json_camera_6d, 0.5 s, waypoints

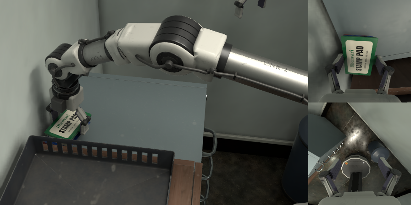R 313 -298 1504, -2 73 68, 79 -40 46, 96. L -228 59 1235, -7 72 69, 91 34 -25, 82. Camera 942, 2 -73 -68
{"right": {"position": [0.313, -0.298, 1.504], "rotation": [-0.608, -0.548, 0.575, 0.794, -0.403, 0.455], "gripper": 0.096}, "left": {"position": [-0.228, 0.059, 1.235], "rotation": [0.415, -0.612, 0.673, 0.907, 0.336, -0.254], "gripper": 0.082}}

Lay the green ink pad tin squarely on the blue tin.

{"right": {"position": [0.313, -0.298, 1.504], "rotation": [-0.608, -0.548, 0.574, 0.794, -0.402, 0.456], "gripper": 0.096}, "left": {"position": [-0.230, 0.072, 1.244], "rotation": [0.408, -0.617, 0.673, 0.910, 0.332, -0.247], "gripper": 0.096}}
